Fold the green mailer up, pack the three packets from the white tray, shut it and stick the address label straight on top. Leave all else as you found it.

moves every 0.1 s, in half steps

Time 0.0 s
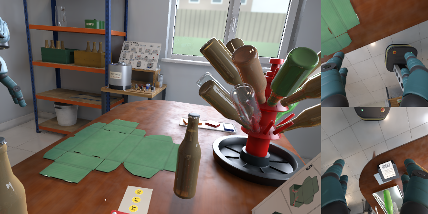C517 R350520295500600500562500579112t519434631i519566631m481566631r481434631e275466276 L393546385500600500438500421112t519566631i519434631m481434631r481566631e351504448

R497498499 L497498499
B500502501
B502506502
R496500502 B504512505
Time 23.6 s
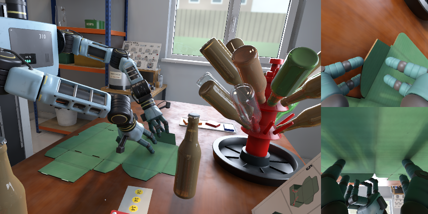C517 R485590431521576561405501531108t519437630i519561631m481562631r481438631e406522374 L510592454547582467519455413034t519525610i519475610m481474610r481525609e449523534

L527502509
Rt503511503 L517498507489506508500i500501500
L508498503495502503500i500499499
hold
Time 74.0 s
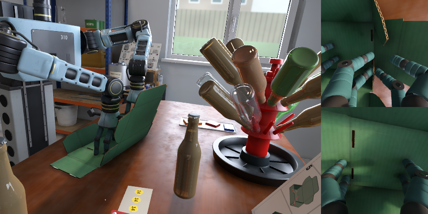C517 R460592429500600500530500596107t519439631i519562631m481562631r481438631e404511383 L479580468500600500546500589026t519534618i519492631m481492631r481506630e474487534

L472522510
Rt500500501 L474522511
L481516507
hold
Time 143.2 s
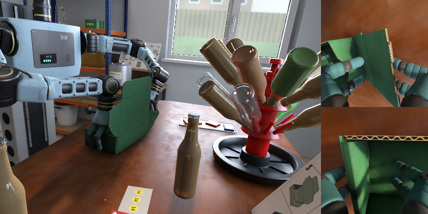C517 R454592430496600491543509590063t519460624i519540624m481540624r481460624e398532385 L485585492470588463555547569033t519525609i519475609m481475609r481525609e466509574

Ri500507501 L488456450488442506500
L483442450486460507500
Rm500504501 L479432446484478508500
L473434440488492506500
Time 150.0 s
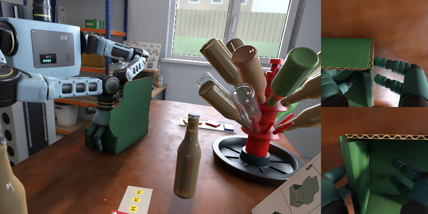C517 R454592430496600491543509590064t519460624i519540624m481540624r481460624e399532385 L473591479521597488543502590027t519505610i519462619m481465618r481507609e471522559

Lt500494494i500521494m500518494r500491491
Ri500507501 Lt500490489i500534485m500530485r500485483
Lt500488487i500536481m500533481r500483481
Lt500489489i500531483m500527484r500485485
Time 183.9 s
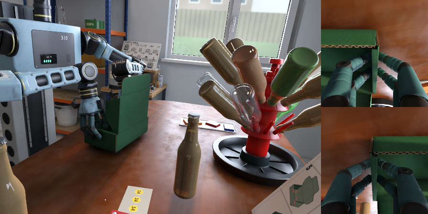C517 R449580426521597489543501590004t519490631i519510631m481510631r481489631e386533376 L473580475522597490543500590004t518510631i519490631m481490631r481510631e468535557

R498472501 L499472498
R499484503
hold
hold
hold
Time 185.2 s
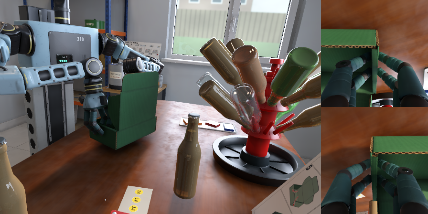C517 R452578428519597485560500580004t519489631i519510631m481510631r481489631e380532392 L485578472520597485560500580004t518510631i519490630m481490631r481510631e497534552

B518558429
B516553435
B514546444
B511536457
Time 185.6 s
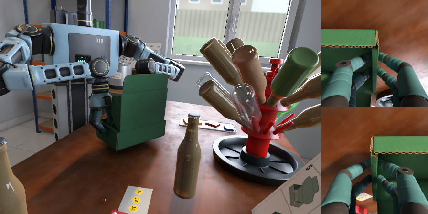C517 R456578430516597482575500567004t518489631i519510631m481510631r481489631e378532408 L496578466516597482575500567004t518510631i519490630m481490631r481510631e523534542

B506523472
B502509488
hold
hold
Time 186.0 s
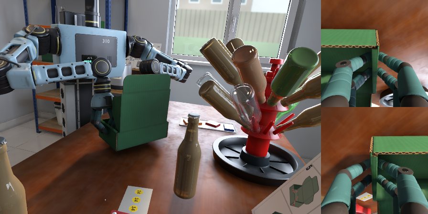C517 R456578430515597481578500563004t519489631i519510631m481510631r481489631e377532412 L499578464516597481578500563004t518510631i519490630m481490631r481510631e530534539

hold
Lt500488495i500517492m500519490
hold
hold
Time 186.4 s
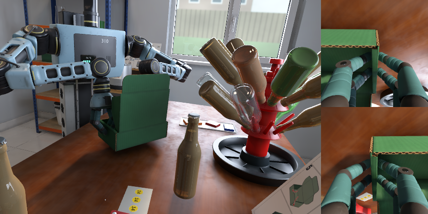C517 R456578430515597481578500563004t519489631i519510631m481510631r481489631e377532412 L499578464516597481578500563004t518510631i519490630m481490631r481511631e529534539

hold
R498508501 L498508501
R498516501 L498516501
R498524501 L498524501
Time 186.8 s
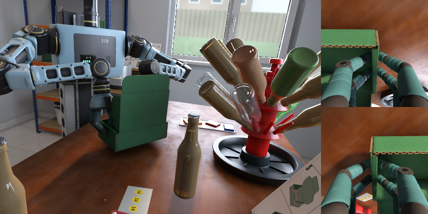C517 R456579430515597481578500563004t519489631i519510631m481510631r481489631e377533412 L499579464515597481578500563004t518510631i519490631m481490631r481511631e529534539

R498526501 L498524501
R499524503 L498524501
R499522503 L498522501
hold
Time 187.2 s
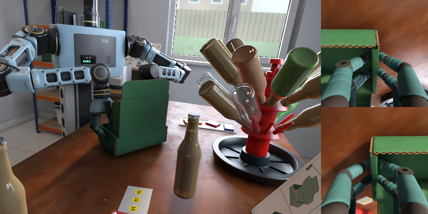C517 R456583430515597481578500563004t519489631i519510631m481510631r481489631e377534413 L499583464515597481578500563004t518510631i519490631m481490631r481511631e529535540

L498508501
R498502501 L498502501
hold
hold
Rt500506498i500491496m500491496r500510496 Lt500494498i500509497m500510496r500490496
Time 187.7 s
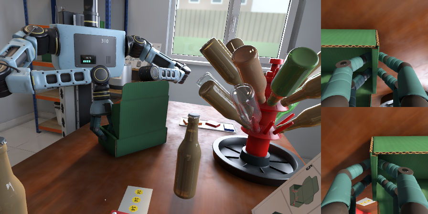C517 R456584430515597481578500563004t519490631i519510631m481510631r481489631e376534413 L499584464516597481578500563004t518510631i519490631m481490631r481511631e529536540

Rt500499500i500499500m500499500r500499500 Lt500501500i500501500m500501500r500501500
Rt500498500i500502500m500502500r500498500 Lt500502500i500498500m500498500r500502500
Rt500496500i500504500m500504500r500496500 Lt500504500i500496500m500496500r500504500
Rt500490500i500511500m500511500r500490500 Lt500510500i500489500m500489500r500510500
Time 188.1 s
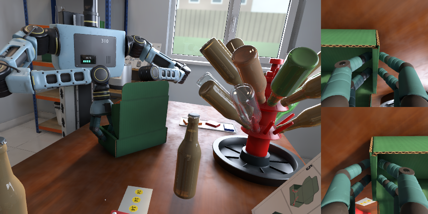C517 R456584430515597481578500563011t519486631i519513631m481512631r481486631e376534413 L499584464516597481578500563010t518514631i519487631m481487631r481514631e529536540

Rt500480499i500523499m500522499r500480499 Lt500523499i500475499m500475499r500523499
Rt500484500i500518500m500518500r500483500 Lt500527500i500471500m500472500r500527500
Ri500512500m500512500r500489500 Lt500520500i500478500
Rm500504500r500496500 Lr500512500
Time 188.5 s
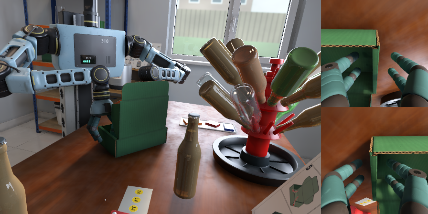C517 R456584430515597481578500563046t519469631i519531631m481531631r481469631e376534413 L499584464516597481578500563063t518540631i519461631m481461631r481539631e529536540

Ri500501500 Li500496500
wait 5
L498498501
hold
hold
R497486504 L497486504
R493464508 L493464508
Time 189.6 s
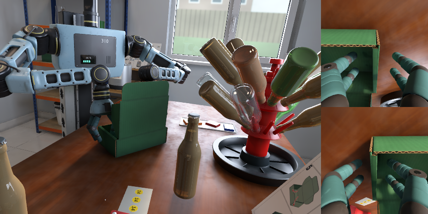C517 R456583430515597481578500563047t519469631i519531631m481531631r481469631e376534413 L498583464515597481578500563067t518542631i519459631m481458631r481542631e529536540

R489442510 L490444512
R486430512 L489432514
R484438508499486494500 L496430531510512506500
R479458502499462485500 L513430559526534516500
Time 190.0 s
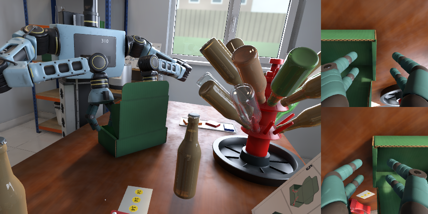C517 R454573431517597482575499566047t519469631i519531631m481531631r481469631e376531411 L497572467514598483580500560067t518542631i519459631m481458631r481542631e530533540

R475478495497442477500 L533440580535560520500
R470488491497430472500 L551456586535580516500
R470492491496424471500 L567476580526590511500
R469494489496422471500 L577492570516596505500
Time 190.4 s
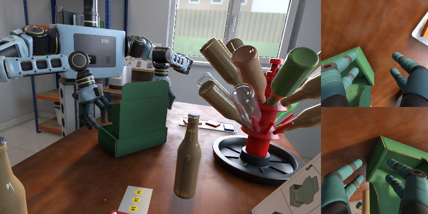C517 R450571430537592491544491589047t519469631i519531631m481531631r481469631e360528412 L505566481501600497598499522067t518542631i519459631m481458631r481542631e533525550

R471494488496422471500 L585502564511598503500
R473494487498424470500 L587508559504598500500
R472492485497424468500 L589510558504598498500
R472492485497424468500 L589512555502598499500
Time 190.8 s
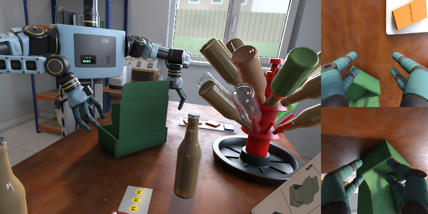C517 R446570429552585510501488599047t519469631i519531631m481531631r481469631e343522416 L520567490500600500595500467067t518542631i519459631m481458631r481542631e533519564

R472492485497422468500 L589512555502600499500
R474494484495422469500 L589512555499600498500
R474494484495422469500 L589512555499600498500
R475494486497422468500 L589512555499598498500
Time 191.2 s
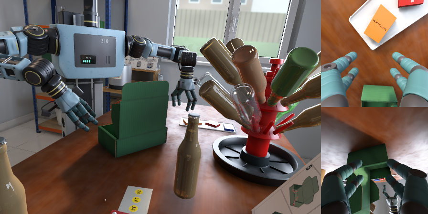C517 R442569426557576532457494590047t519469631i519531631m481531631r481469631e335519420 L535569498499600500563500422067t518542631i519459631m481458631r481542631e530514574

R479492490497436472500 L586510552501596497500
R488494495499458480500 L579510549501590497500
R495496498 L561508540501572497500
L538504525499544498500
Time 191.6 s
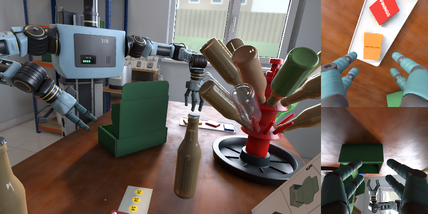C517 R440568425555570544437500578047t519469631i519531631m481531631r481469631e336520420 L547571506500600500521500402067t518542631i519459631m481458631r481542631e528511579

hold
hold
hold
hold
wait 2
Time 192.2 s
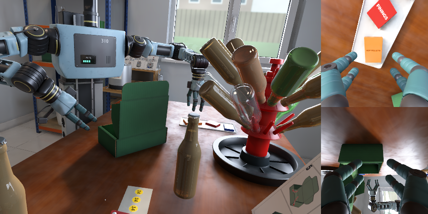C517 R440568425555570545437500578047t519469631i519531631m481531631r481469631e336520420 L548571507500600500516500401067t518542631i519459631m481458631r481542631e527510580

L507530505
L516562510
L519586510500502500500
L517588511
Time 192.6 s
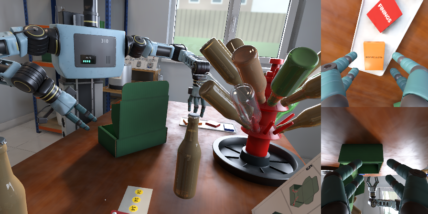C517 R440568425555570545437500578047t519469631i519531631m481531631r481469631e336520420 L551581508500600500516500401067t518542631i519459631m481458631r481542631e528511580

L510578506
L505564504
L501542502
hold
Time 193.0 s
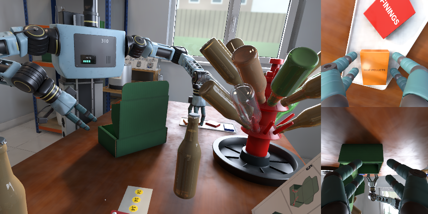C517 R440568425555570545437500578047t519469631i519531631m481531631r481469631e336520420 L552591508500600500515500401067t518542631i519459631m481458631r481542631e528515578

hold
hold
hold
Lt500496500i500505500m500505500r500495500
hold
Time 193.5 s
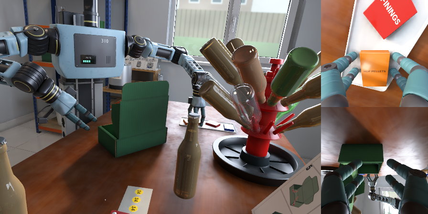C517 R440568425555570545437500578047t519469631i519531631m481531631r481469631e336520420 L552591508500600500515500401064t518540631i519460631m481460631r481540631e528515578

Lt500495500
Lt500495500i500505500m500505500r500495500
Lt500495500i500505500m500505500r500495500
Lt500495500i500505500m500505500r500495500
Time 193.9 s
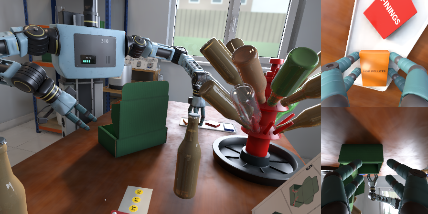C517 R440568425555570545437500578047t519469631i519531631m481531631r481469631e336520420 L552591508500600500515500401053t518535631i519465631m481465631r481535631e528515578

Lt500495500i500505500m500505500r500495500
Lt500499500i500501500m500501500r500499500
Lt500497499i500506499m500506499r500494499
Lt500493498i500512498m500511498r500489498
Lt500490498i500515497m500515497r500485497
hold
Lt500492499r500487498
hold
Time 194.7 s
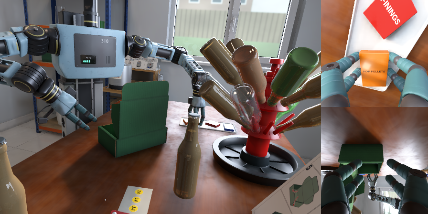C517 R440568425555570545437500578047t519469631i519531631m481531631r481469631e336520420 L552591508500600500515500401049t518532631i519467631m481467631r481532631e528515578

hold
hold
L496448500500496500500
L489402497500490500500
L464384487500464500500
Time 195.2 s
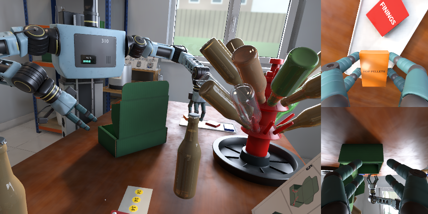C517 R440568425555570545437500578047t519469631i519531631m481531631r481469631e336520420 L552585508500600500517500401049t518532631i519467631m481467631r481532631e528513579

L437398474500438500500
L415430463500416500500
L405454457501404502500
L400470455501400502500e516514469
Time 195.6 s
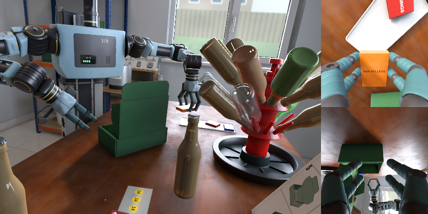C517 R440568425555570545437500578047t519469631i519531631m481531631r481469631e336520420 L538571502501600500560499420049t518532631i519467631m481467631r481532631e528512579

L398478456501398502500
L398480456498398501500
L398482456498398501500
L400480455498396501500
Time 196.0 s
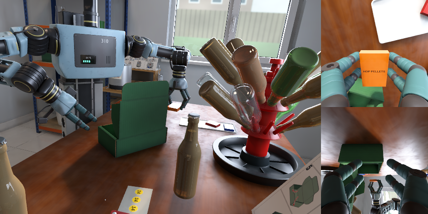C517 R440568425555570545437500578047t519469631i519531631m481531631r481469631e336520420 L522568495501600500594499465049t518532631i519467631m481467631r481532631e531515572

L400480455499396503500
L396480452499396503500
L393480445499400503500
L387482430501414502500
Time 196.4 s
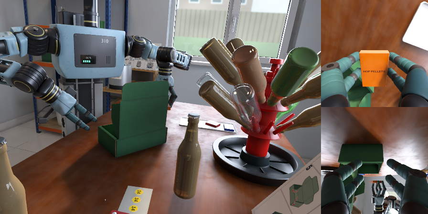C517 R440568425555570545437500578047t519469631i519531631m481531631r481469631e336520420 L505565486500600500598500521049t518532631i519467631m481467631r481532631e533521559

L384482411500430500500e497534346
L384484398500452500500e485516332
L387486387498468501500e474490333
L397490380498478501500e462478340
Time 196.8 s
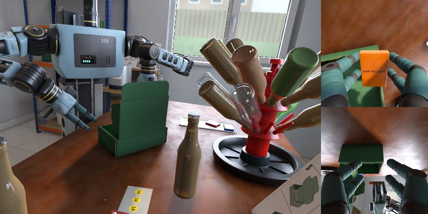C517 R440568425555570545437500578047t519469631i519531631m481531631r481469631e336520420 L487563470500600501588499547049t518532631i519467631m481467631r481532631e531525533

L412496374498484501500e448482353
L443504372
L471516380
L493542413
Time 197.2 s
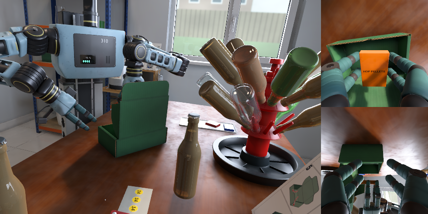C517 R440568425555570545437500578047t519469631i519531631m481531631r481469631e336520420 L477564449500600502586499551049t518532631i519467631m481467631r481532631e523523511

L502568452
L503586485
L504594498
L504594503
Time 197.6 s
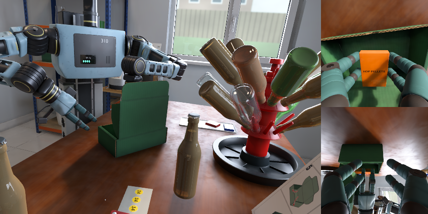C517 R440568425555570545437500578047t519469631i519531631m481531631r481469631e336519420 L477577445500600501586499551049t518532631i519467631m481467631r481532631e520527508

L504588503e489546514
L504574503
L502560504
L502538504
